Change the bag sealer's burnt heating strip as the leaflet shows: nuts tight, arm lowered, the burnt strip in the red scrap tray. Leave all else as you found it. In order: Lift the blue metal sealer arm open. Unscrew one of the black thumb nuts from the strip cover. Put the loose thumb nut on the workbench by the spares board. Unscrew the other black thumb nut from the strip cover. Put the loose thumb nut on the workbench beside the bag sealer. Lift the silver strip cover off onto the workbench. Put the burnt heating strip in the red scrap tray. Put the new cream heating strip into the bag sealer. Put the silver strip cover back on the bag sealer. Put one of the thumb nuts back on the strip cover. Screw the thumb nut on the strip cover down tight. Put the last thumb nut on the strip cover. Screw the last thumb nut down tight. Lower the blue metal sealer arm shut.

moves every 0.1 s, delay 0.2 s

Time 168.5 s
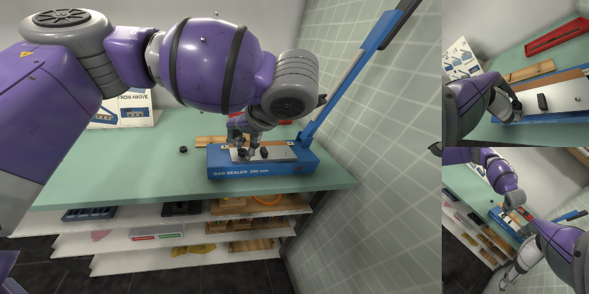C537 R557516262500600500474501597096t515488623i521606624m504606625r487607622e576467166 L518560327500600500550500413012t515472624i515433626m507457574r490460566e456503312 E522537

L499500499500557500500t500491497i501512497m500500497r500500497
L499500500500559500500t500488497i502514496
L499500500500559500500m500500497r500500497e445518493
L499500499499557500500t499488497m500500497r500500497
L499499500499555499500m500500497e459517490
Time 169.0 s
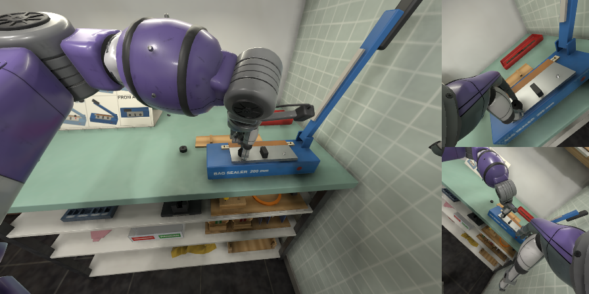C537 R557516262500600500474500597096t515488623i521606624m504606625r487607622e576468166 L518560327499600500486500401010t516471624i515435625m507456572r490460563e440505311 E522537

L499500500500552499500m500500497r500500497
L500500500500551499500
L500500501500549499500m500500497r500499497
L500499501499550499500
L500499501499553499500m500500497r500499498e515524510
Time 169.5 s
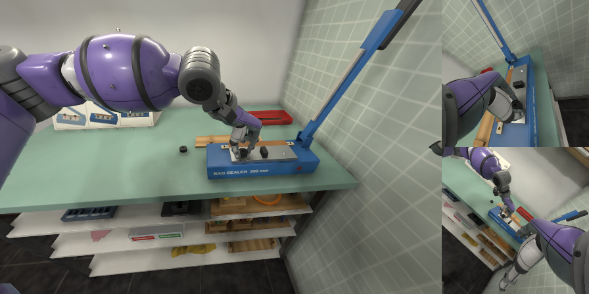C537 R557515262500600500474500597096t515488623i521606624m504606625r487607622e576468166 L518560327499600500411499455010t515471624i515435625m507456568r490460559e422514307 E522537

L500500501499549499500t500493498i501507498m500500499
L500500501499537499500t500499500i500501500m500500501r500501501
L501500501500512499500t500501500i500499500m500500502
L501500501500479500500t499502500i500499500e488493495
L500500500500456500500t498502500i500498500
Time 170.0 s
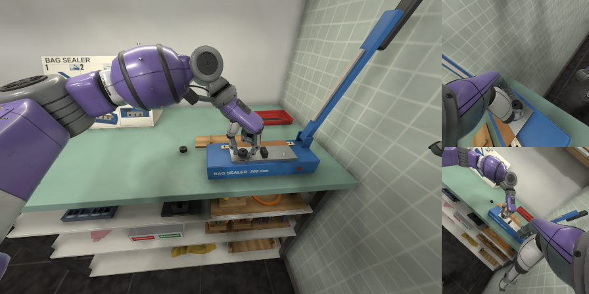C537 R557516262500600500474500597096t515488623i521606624m504606625r487607622e576467166 L518560327499600500407500536011t516471624i515435625m507456565r490459557e430523312 E522537

L500499499500450500500t499502500i500497500
L500499499500451499500t500503500i500496500m500500501r500500501
L501500500500452499500t500503500m500500502r500500503
L500500500500451500500m500500504r500500505
L501499500500449500500m500500505r500500505e519492507
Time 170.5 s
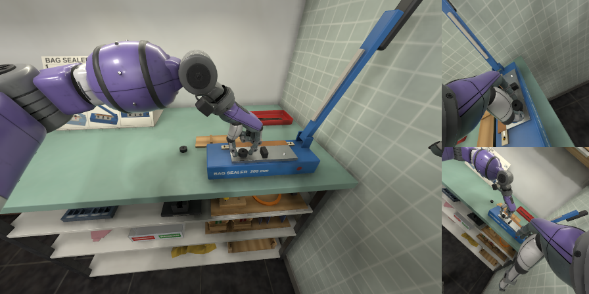C537 R557516262500600500474500597096t515488623i521606624m504606625r487607622e576467166 L518560327499600500404499473016t515475624i515431626m507456567r490460558e422518308 E522537

L501499500500446500500m499500505r500500504
L500500500500443500500r500500503
L500500500501441501500e552478509
L500500500501441501500t500495500i500505500m500500501
L501500500500442501500e556479501
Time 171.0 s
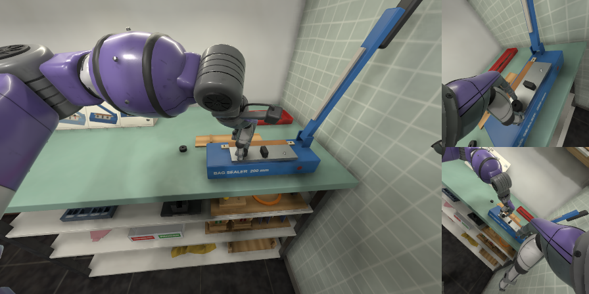C537 R557515261500600499474501597096t515488623i521606624m504606625r487607622e576467166 L518559327501600499465499406019t515477624i516429626m506457573r490460565e433512311 E522537

L500501499499450501500t500495500i500505500
L500499500500463502500t500495500i500506500
L500500499500491502500t500499499i500503499
L500500500500526501500t500494498i500507498m500500499r500500499
L499500500500550500500t501490497i501511496m500500497r500500497e456503499
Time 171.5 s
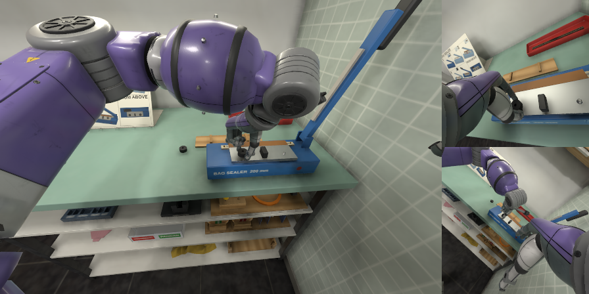C537 R557516262500600500474500597096t515488623i521606624m504606625r487607622e576467166 L518560327501600500553500415012t515472625i516434626m506457574r490460566e457505313 E522537

L499500499500558500500t501488497i502513496
L500500499500558500500t500487497m500500497r500500497e446509493
L500500500499558500500t500488497m500500497r500500497
L500500500499558500500m500500497
L500500500499555499500m500500497r500500497e463516490
